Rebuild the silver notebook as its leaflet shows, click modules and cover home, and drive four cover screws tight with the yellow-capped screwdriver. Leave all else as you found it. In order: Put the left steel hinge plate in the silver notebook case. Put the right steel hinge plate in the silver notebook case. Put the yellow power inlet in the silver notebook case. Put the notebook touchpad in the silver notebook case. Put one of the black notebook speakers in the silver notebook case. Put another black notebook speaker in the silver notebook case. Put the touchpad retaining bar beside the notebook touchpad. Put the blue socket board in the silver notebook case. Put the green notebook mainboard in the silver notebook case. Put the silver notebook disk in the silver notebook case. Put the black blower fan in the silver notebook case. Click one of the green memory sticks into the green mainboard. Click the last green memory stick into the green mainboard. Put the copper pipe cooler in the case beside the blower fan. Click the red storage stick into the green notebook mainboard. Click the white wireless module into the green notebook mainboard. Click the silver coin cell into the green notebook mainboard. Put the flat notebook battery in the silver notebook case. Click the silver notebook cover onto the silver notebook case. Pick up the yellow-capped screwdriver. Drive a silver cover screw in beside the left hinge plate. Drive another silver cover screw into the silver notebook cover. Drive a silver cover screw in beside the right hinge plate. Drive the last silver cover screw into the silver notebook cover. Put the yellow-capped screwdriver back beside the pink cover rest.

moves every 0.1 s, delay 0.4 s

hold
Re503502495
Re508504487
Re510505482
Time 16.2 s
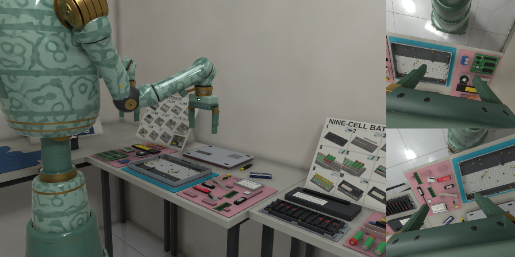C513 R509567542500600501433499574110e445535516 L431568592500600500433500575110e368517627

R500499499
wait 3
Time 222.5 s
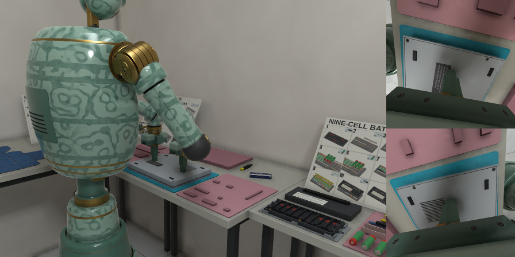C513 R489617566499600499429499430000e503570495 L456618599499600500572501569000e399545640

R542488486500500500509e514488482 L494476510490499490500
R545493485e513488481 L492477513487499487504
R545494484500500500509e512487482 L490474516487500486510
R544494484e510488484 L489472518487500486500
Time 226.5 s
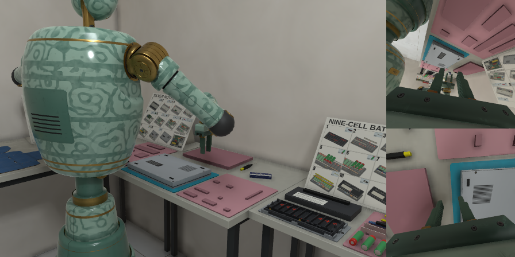C513 R516604592498600499433498426037e525555520 L409574629564570469543500590030e306525622

R535499502500539499500e504494504
R534500502500538499500e503495505
R535499502501538499500e503495506
R534499502501538499500
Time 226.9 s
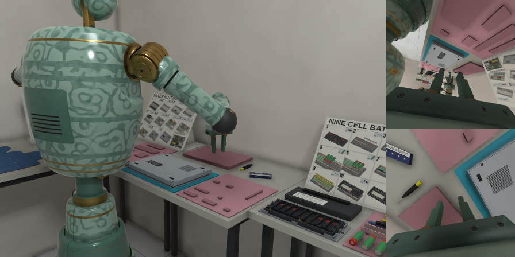C513 R531604593498600500404498473037e526553521 L409574629564570469543500590030e306525622

R533500501500537499500
R528501501500536499500
R522504501500533499500
R516512501500520499500
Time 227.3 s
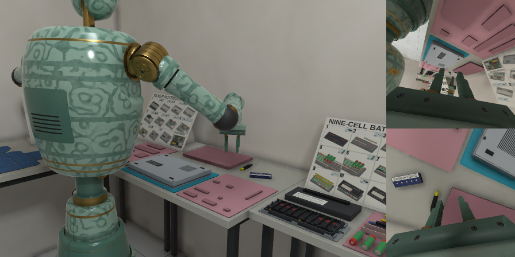C513 R546604594499600500404499529037e528551523 L409574629564570469543500590030e306525622

R511521500
R506523500
R502520500
R500512500
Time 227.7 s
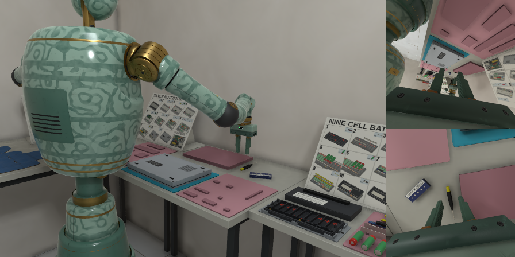C513 R556607594500600499426500568037e528550528 L409574629564571469543500590030e306525622

hold
hold
hold
hold
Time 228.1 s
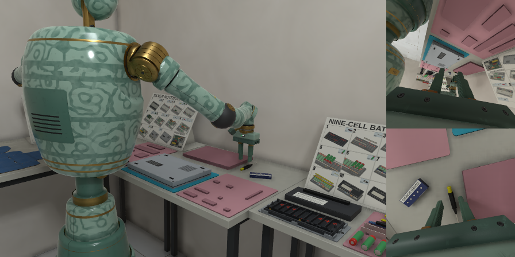C513 R558615594500600499427500568037e526551530 L409574629564571469543500590030e306525622

Re505495497
Re511487496
R500499500e512483497
Re511482498
Re511482498
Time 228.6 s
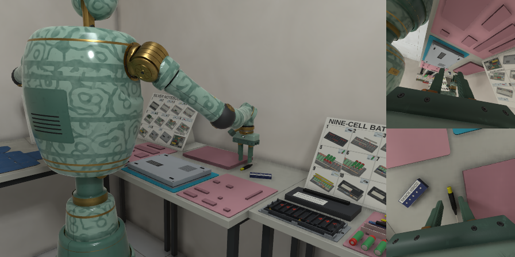C513 R558615594500600500426500568037e526551530 L409574629564570469543500590030e306525622

Re510482499
Re508483500
Re507483501
Re506486501
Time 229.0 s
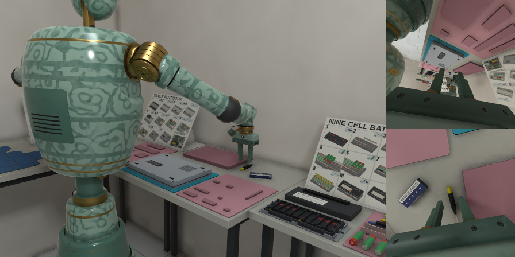C513 R557615594500600499426501568037e531544529 L409574629564570469543500590030e306525622

hold
hold
R500499500
hold
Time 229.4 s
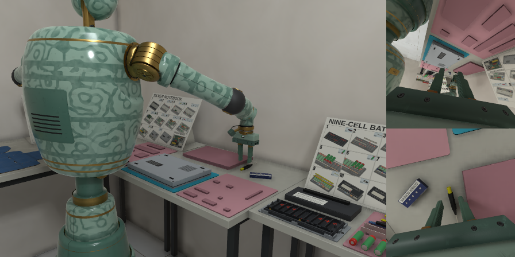C513 R558615594500600499426501568037e535537530 L409574629564570469543500590030e306525622

R500499500501500500500
hold
hold
hold
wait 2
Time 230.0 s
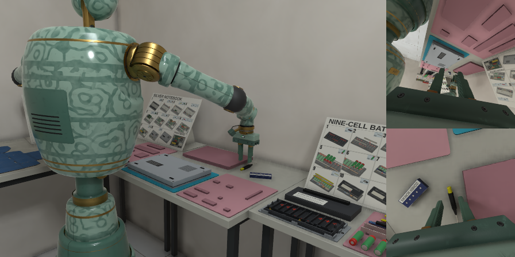C513 R558615594500600500426500568037e535537529 L409574629564570469543500590030e306525622

R500509501500500500491
R500518502500500500489
R500521502
R500518501
R500514499
R500510499
